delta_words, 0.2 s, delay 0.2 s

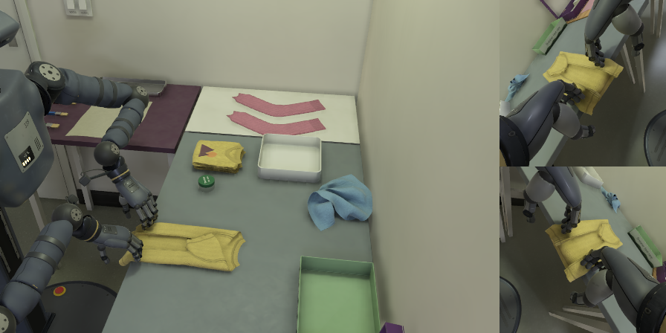R -352 1024 933, 1 100 0, 92 -1 40, 61, tips 15 9 124, 21 85 125, 4 85 125, -13 85 122, -28 87 109. L -334 1025 1078, 1 100 0, -80 1 60, 60, tips 15 -10 124, 21 -85 125, 4 -84 125, -12 -85 122, -27 -87 109. Base. Camera 1042, 1 60 80, 100 -1 0

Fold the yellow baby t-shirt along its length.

R right 1 down 1 away 1 tipaway 1 tipright 2 open 8t500496500i500504500m500506500r500504500l501501500 L down 1 near 1 tipnear 2 tipright 2 open 10t500504500i500494500m499493500r500496500l501499500 B500500500
